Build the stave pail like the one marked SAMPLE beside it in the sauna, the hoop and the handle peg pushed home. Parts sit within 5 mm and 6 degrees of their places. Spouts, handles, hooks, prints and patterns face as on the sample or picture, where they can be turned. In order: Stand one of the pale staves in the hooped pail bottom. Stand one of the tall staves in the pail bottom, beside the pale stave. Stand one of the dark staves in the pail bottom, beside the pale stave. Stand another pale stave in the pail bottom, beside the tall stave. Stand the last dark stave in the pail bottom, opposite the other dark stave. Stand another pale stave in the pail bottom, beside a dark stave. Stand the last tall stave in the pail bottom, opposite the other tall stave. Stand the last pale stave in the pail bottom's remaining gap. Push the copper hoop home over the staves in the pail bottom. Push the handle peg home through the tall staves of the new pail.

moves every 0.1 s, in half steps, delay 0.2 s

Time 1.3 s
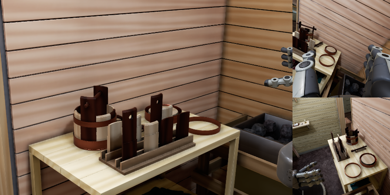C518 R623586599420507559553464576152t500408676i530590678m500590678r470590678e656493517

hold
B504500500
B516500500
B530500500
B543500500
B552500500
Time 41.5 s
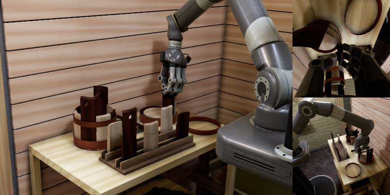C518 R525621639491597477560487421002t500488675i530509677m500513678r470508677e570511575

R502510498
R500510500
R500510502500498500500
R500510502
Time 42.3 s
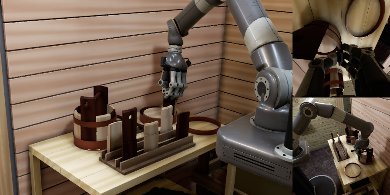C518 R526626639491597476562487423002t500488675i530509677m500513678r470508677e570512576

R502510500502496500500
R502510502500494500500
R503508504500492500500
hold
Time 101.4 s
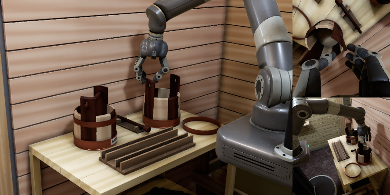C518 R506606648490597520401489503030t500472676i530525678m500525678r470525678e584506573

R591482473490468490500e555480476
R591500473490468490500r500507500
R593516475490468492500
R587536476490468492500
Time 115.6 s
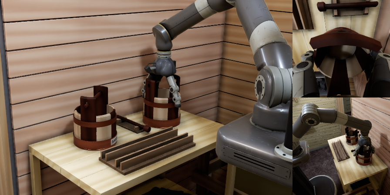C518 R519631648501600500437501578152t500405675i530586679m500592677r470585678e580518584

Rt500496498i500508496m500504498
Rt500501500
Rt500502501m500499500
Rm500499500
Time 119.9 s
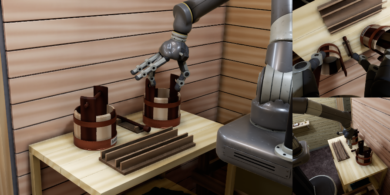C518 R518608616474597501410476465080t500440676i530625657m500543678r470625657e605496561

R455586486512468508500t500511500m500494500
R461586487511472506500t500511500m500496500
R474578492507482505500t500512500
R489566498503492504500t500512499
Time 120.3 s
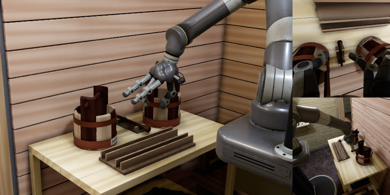C518 R509625612469595500423475441061t500449677i530625657m500534678r470625657e603507574

R498540500t500502499m500496499
R500514500t500510497i500496503m500484495r500498502
Rt500505500i500500499m500501500r500500499
Ri500501499m500504501
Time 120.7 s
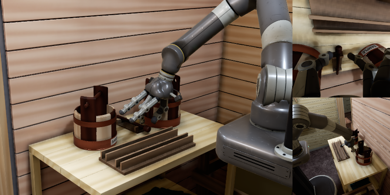C518 R504642610466594500432475431044t500462676i530625657m500529678r470625657e598514582

Rt500502501
Rr500503497
Rr500503497
Rr500503497
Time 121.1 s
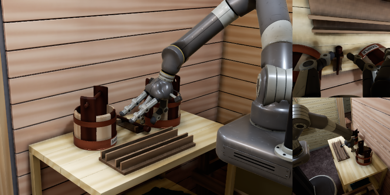C518 R504642610466594500432475431038t500467676i530625657m500528678r470620661e598514582

hold
R500514500502500500500r500503497
R500530500r500506495
R498538500
R500536502502502500500r500505496
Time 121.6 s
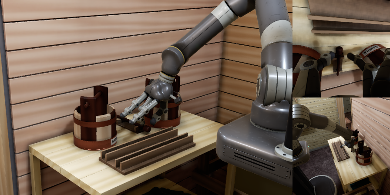C518 R504644610466594501432476431038t500468676i530625657m500529678r470618663e597514582

R500522500r500503497
R500508500
hold
Rt500502500m500498500
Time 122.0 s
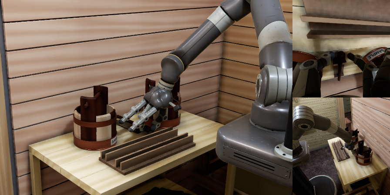C518 R504651611466594502431476431038t500468676i530625657m500529678r470624658e594517584

Rt500511500m500490500
Rt500512500m500489500
Rt500506500m500496500
Rt500509497i500496503m500486495r500497503
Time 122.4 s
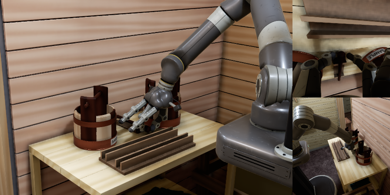C518 R504651611466594502431476431028t500473676i530625657m500524678r470625657e594517584

Rt500518492i500493506m500470486r500493506
Rt500527487i500493506m500458477
Ri500492506r500492506
Rt500527488i500492506m500459478r500492506
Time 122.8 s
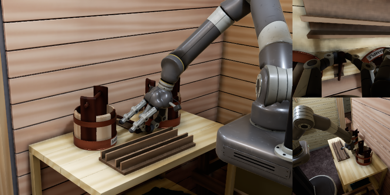C518 R504651611466594502431476431018t500478675i530620660m500520677r470620661e593517584

Ri500492506r500492506
Ri500492505r500492505
Rt500526488i500492505r500492505
R500490498i500492505m500459477r500492505
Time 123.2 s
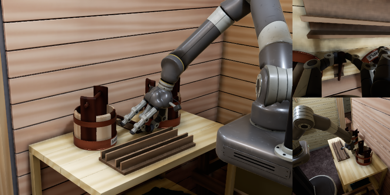C518 R504651611466594502431476431018t500479675i530611668m500520677r470611668e593517584

R500480498i500492505r500492505
R500466500i500492504r500493504
R500452500
R502446500
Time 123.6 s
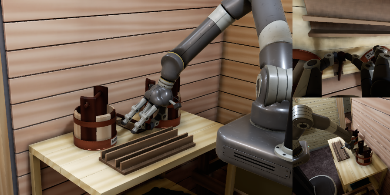C518 R504648610466594502431476431018t500479675i530601673m500520677r470602673e594515583

R500446500i500497501r500498500
R500464500
R500488500r500498501
Rr500497501
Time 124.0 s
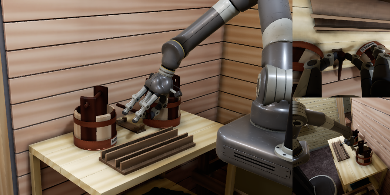C518 R504636611466594502431477431018t500479675i530596676m500520677r470597675e598510579

hold
hold
R502466498
R506432499498502500500
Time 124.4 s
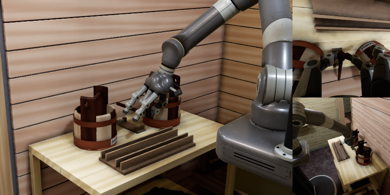C518 R504636611466594502431476431018t500479675i530595676m500520677r470594676e599510578

R510414500496508499500
R513410506494514499500
R515406516492524501500e529468456
R520402521488532502500
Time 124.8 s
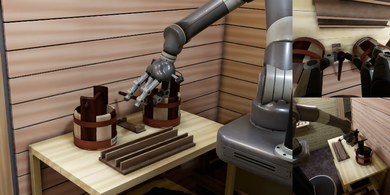C518 R505623610466594501429476434018t500479675i530595676m500520677r470594676e603504572

R523402524486538501500
R523404526484540501500
R524410530484544503500
R528422533482550503500
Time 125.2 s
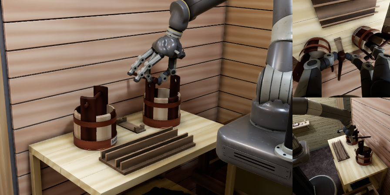C518 R510599615466594502415470458018t500479675i530595676m500520677r470594676e607497561

R531442535480554502500
R531464537480552502500
R531482537482552503500
R531494535482552503500
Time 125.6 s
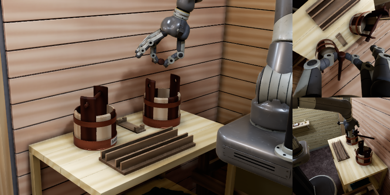C518 R516584622465594503406465497018t500479675i530595676m500520677r470594676e607492553

R530500533480552502500
R529500535480552502500
R531500535482552503500e503504508
R531500535482552503500
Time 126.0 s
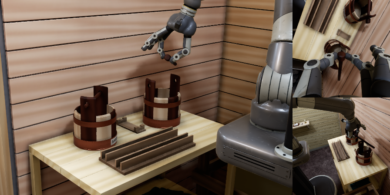C518 R523582630464593503415466540018t500479675i530595676m500520677r470594676e606491552

R531500535482552503500
R529500535482550503500
R530500533482552503500
R532500533482552503500
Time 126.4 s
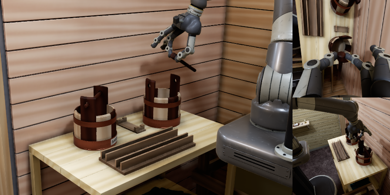C518 R530582638463593504439473575018t500479675i530595676m500520677r470594676e606492554

R531498535482552503500
R531500535480552504500
R529500535480550504500
R531500535482550503500
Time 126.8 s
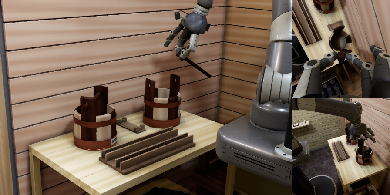C518 R537582646463593506476484596018t500479675i530595676m500520677r470594676e605493556

R530500533481552506500
R530500533481552506500e505512517
R531500535480552504500
R531500535480552504500
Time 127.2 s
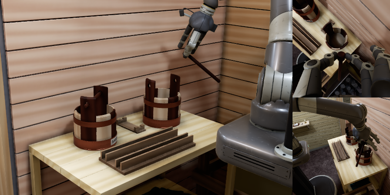C518 R544582654462592506516500599018t500479675i530595676m500520677r470594676e604495559

R528500533480550504500
R528500533480550504500
R529504535481552506500
R531508535483552505500
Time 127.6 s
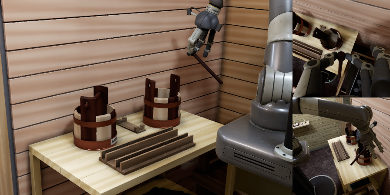C518 R551582662462592507553516583018t500479675i530595676m500520677r470594676e604498564

R530512533481550506500
R530518533480550504500
R531528535480552504500
R528534533481552506500
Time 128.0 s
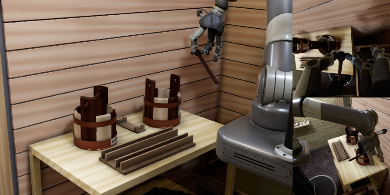C518 R557585669461592508580530553018t500479675i530595676m500520677r470594676e603501568

R530538533481552506500e508528531
R531540535481550506500
R531540535481550506500
R529540535479552506500
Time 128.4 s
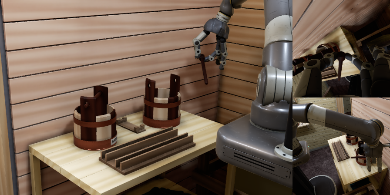C518 R564592677461592509592538512018t500479675i530595676m500520677r470594676e603507574

R528540533479552506500
R531542535481552506500
R533540535481550506500
R530540533481550506500
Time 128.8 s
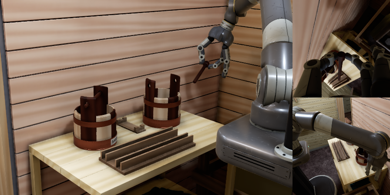C518 R571602685460591509586541469018t500479675i530595676m500520677r470594676e603515582

R526540530481548506500
R516536521483542505500
R494524501490526502500
R477512484498510500500
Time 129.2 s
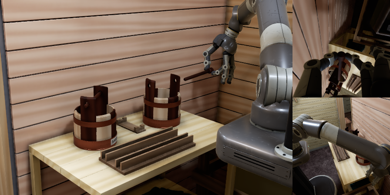C518 R577610691460591510568537437018t500479675i530595676m500520677r470594676e603524588

R483504485
R495500495
hold
R500500500498500500500
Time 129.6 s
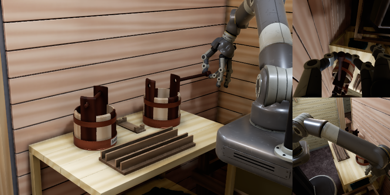C518 R574613690460591511559535428018t500479675i530595676m500520677r470594676e601523588

hold
hold
hold
R495500495
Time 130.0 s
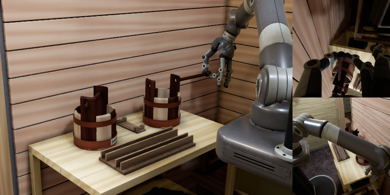C518 R574613690460591510559534427018t500479675i530595676m500520677r470594676e601523588

R492500491
R490500492
R488498492
R488498492
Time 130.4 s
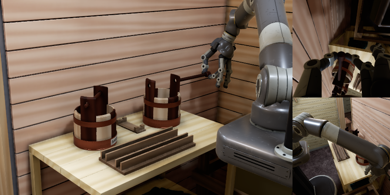C518 R573614689460591510559534427018t500479675i530595676m500520677r470594676e601522588

R488500488
R474500478e500482488
R462500470e495476483
R472498479e492482487
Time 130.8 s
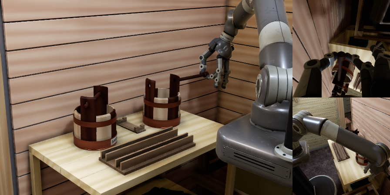C518 R570614687460591510559534427018t500479675i530595676m500520677r470594676e600520586

Re495494497
hold
hold
R500500498
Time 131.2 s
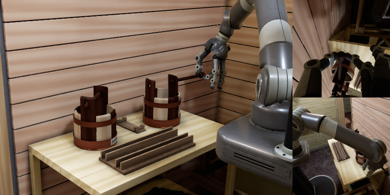C518 R566613684460591510559534427018t500479675i530595676m500520677r470594676e599516584

hold
R497500496
R488500490
R479498484
R474498480
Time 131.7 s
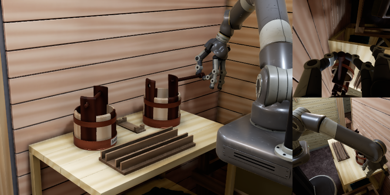C518 R565614683460591510559534427018t500479675i530595676m500520677r470594676e599516584

R472500479
R472500479
R472500479
R472500479
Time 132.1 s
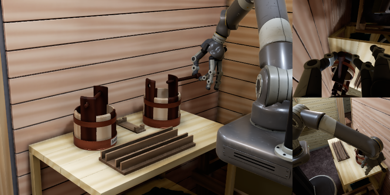C518 R560614679460591510559534427018t500479675i530595676m500520677r470594676e597513581

R472500479
R472500479
R472498479
R472498479
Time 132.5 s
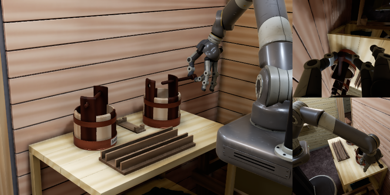C518 R555614675460591510559534427018t500479675i530595676m500520677r470594676e595510579

R474500478
R474500478
R474500480
R481500487
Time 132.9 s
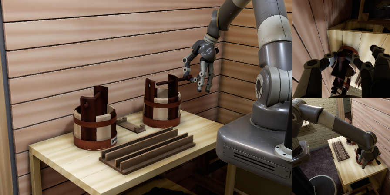C518 R549614671460591510559534427018t500479675i530595676m500520677r470594676e592508576

hold
hold
hold
R493500495
R488502490
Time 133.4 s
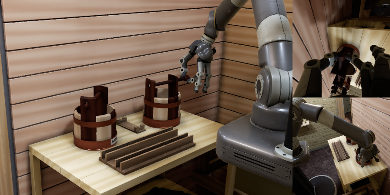C518 R547613669460591510559534427018t500479675i530595676m500520677r470594676e591506575

R486500488
R486500488
R486500490
R486500490
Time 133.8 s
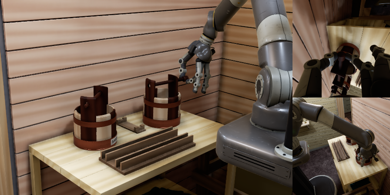C518 R545614667460591510559534427018t500479675i530595676m500520677r470594676e590506574

R486500490
R486500490
R486500488
R483500487
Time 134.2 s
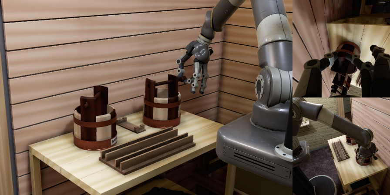C518 R542614665460591510559534427018t500479675i530595676m500520677r470594676e589505573

R483500487
R483500487
hold
hold
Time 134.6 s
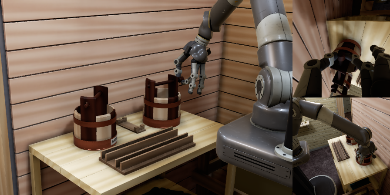C518 R540614663460591510559534427018t500479675i530595676m500520677r470594676e588504572

R498500498
hold
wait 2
R493500495
R488500492
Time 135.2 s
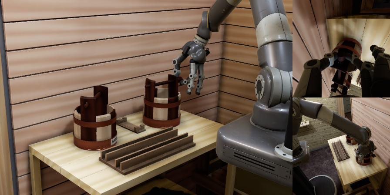C518 R538614662460591510559534427018t500479675i530595676m500520677r470594676e588503571

R486500488
R486500488
R488500488e506498497
R488500490498500502500e506498497
